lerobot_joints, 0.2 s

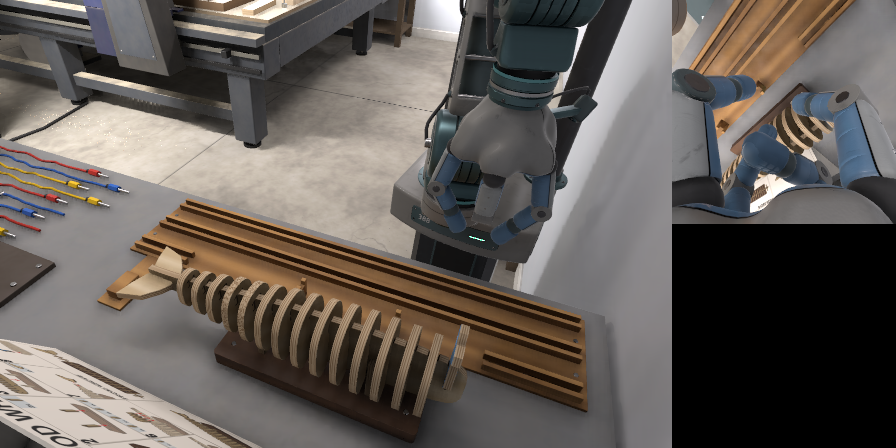R joints -15 -5 -21 114 -4 87 15, 430 125 254, 0 0 -100, 99 15 0, 7, tips 0 -49 157, 24 0 158, 0 -23 98, -24 0 158. Torso joints 583. Base. Camera 871 184 578, -67 -39 -63, -52 85 3
{"j1.pos": -14.6, "j2.pos": -5.4, "j3.pos": -21.3, "j4.pos": 114.4, "j5.pos": -4.1, "j6.pos": 87.0, "j7.pos": 15.4, "grip.pos": 4, "thumb_x.pos": 0.0, "thumb_y.pos": -49.1, "thumb_z.pos": 157.3, "index_x.pos": 24.4, "index_y.pos": 0.0, "index_z.pos": 157.9, "middle_x.pos": 0.0, "middle_y.pos": -23.3, "middle_z.pos": 98.4, "ring_x.pos": -23.7, "ring_y.pos": 0.0, "ring_z.pos": 157.9, "t1.pos": 582.5, "forward.pos": 0.0, "left.pos": 0.0, "turn_left.pos": 0.0}

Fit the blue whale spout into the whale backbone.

{"done": true}
